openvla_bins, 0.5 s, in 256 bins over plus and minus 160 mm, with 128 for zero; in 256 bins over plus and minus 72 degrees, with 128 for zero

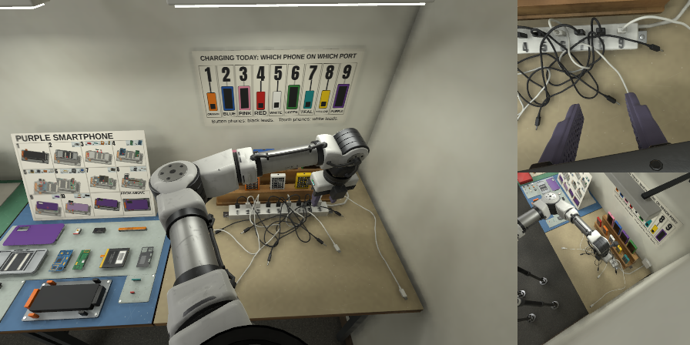R 187 79 711, -3 60 80, 97 -16 16, 46. Base. Head -3 44. Camera 722, 0 -72 -69

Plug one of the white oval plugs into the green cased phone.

169 190 131 71 131 103 107 128 128 128 128 128
